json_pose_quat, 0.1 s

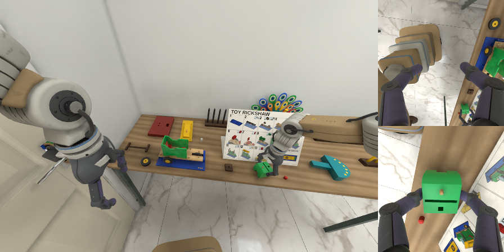R 405 -450 812, 0 0 -100, 100 5 0, 52, tips 0 -34 145, 0 34 146. L 270 150 1096, 0 -1 -100, 100 -8 0, 65, tips 0 42 146, 0 -40 147. Base. Head -7 41. Camera 103 -13 1417, 75 -9 -66, -12 -99 0
{"right": {"position": [0.405, -0.450, 0.812], "rotation": [0.002, 0.689, 0.724, 0.000], "gripper": 0.052, "thumb": [0.000, -0.034, 0.145], "index": [0.000, 0.034, 0.146]}, "left": {"position": [0.270, 0.150, 1.096], "rotation": [0.004, 0.736, 0.677, -0.001], "gripper": 0.065, "thumb": [0.000, 0.042, 0.146], "index": [0.000, -0.040, 0.147]}, "base": [0.000, 0.000, 0.000], "head": [-0.125, 0.715]}

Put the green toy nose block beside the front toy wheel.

{"right": {"position": [0.398, -0.434, 0.837], "rotation": [0.000, 0.637, 0.771, 0.000], "gripper": 0.037, "thumb": [0.000, 0.002, 0.132], "index": [0.000, -0.017, 0.121]}, "left": {"gripper": 0.066, "index": [0.000, -0.041, 0.147]}, "head": [-0.127, 0.716]}
